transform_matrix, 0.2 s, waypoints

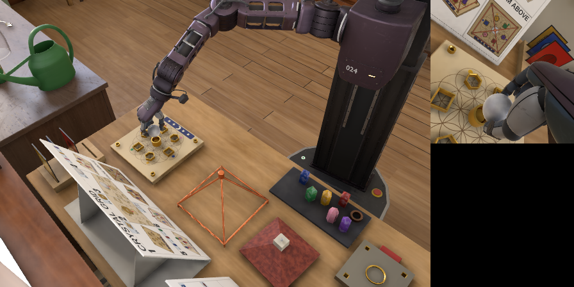R 580 -461 78, -1 0 -100, 94 -34 -1, 22, tips 12 15 105, 12 62 105, 5 38 52, -9 36 47, -18 35 42. Base. Camera 1073 186 881, -52 -42 -75, -59 81 -5
matrix: 0.338 0.941 -0.007 0.580 0.941 -0.338 -0.003 -0.461 -0.005 -0.006 -1.000 0.078; gripper: 0.022; thumb: 0.012 0.015 0.105; index: 0.012 0.062 0.105; middle: 0.005 0.038 0.052; ring: -0.009 0.036 0.047; little: -0.018 0.035 0.042
base: 0.000 0.000 0.000

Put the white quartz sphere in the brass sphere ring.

matrix: 0.342 0.940 -0.002 0.581 0.940 -0.342 -0.002 -0.463 -0.003 -0.001 -1.000 0.069; gripper: 0.007; thumb: 0.014 0.028 0.103; index: 0.014 0.050 0.103; middle: 0.005 0.037 0.053; ring: -0.009 0.036 0.046
